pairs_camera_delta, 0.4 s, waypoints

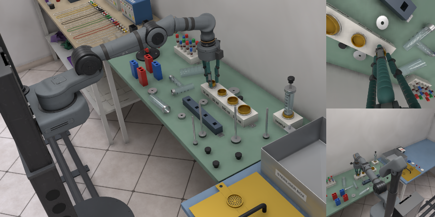R 227 -127 1766, 15 78 60, -96 26 -9, 33. Base. Camera 1069, -13 -79 -60

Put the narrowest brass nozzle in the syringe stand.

position x=+0 y=-1 z=+0 grip=-6
